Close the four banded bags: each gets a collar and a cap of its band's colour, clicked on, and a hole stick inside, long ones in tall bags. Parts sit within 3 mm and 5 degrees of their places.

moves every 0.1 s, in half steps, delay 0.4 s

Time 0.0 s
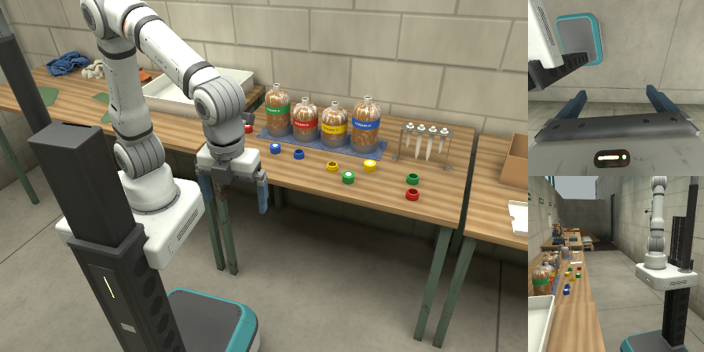C537 R477638408500600501594501466110e416555474

hold
B500500497
B500500488
B500500474
B500500457
R500500498 B500501440
B500501426
R498500498 B500501413
B500503403
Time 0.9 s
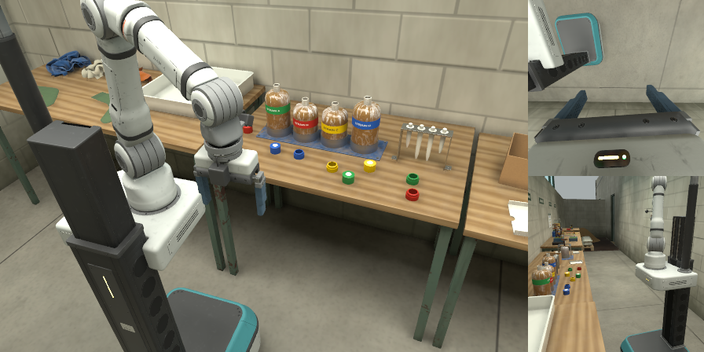C537 R474638404500600501592501461110e416555473

B500504396
B500505389
R500500500500502500500 B500507386
B500508388
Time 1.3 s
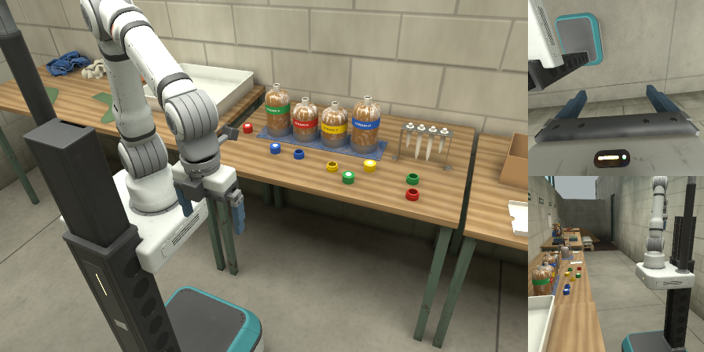C537 R461638391500600501584501446110e417555470

B501509391
B500512397
B499514408
B500514416
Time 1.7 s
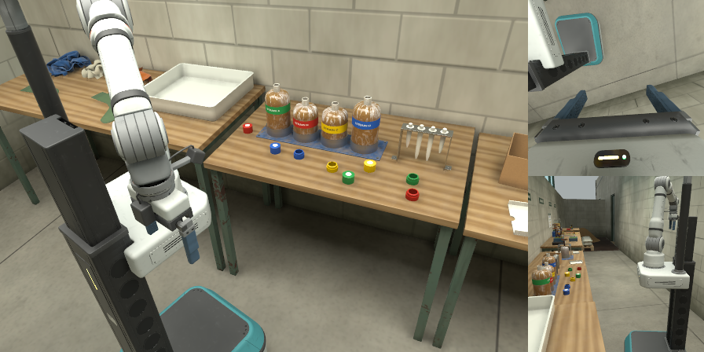C537 R441638378500600501569501428110e416555464

B499516429
R502500500 B497518448
R496500501500498500500 B497518464
B499518479
